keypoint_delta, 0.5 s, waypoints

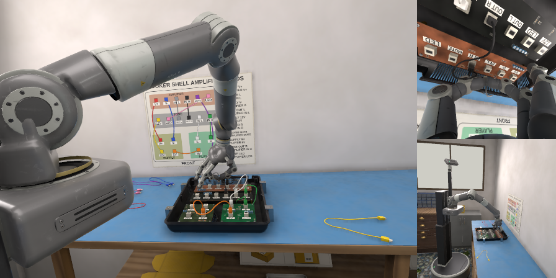R 16 373 975, -15 95 26, -96 -8 -26, 4, tips 0 -16 159, 30 94 177, 0 12 161, -30 94 177. Base. Camera 437, -2 19 98, 100 8 0

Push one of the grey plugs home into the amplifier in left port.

R479499484526500499534502516t500512493i500499500m500481488r500499500 B500500500
